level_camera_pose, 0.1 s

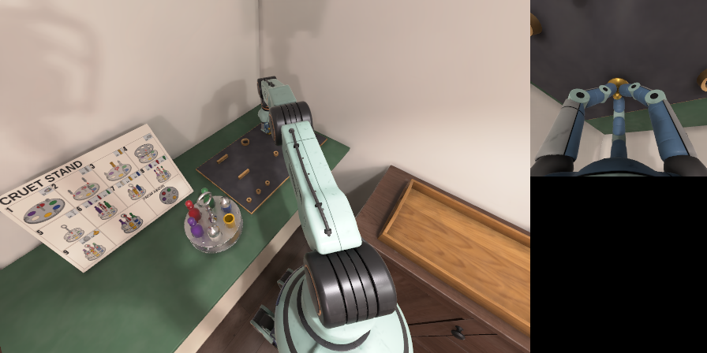R 19 662 831, 4 98 20, -99 1 15, 9, tips 0 -12 147, 8 5 146, -13 8 147. Base. Camera 1504, 0 78 62, 100 0 0
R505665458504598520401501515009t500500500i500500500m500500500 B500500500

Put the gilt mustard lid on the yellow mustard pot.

R504660455504598520401501515000t500507496i494497496m510493494
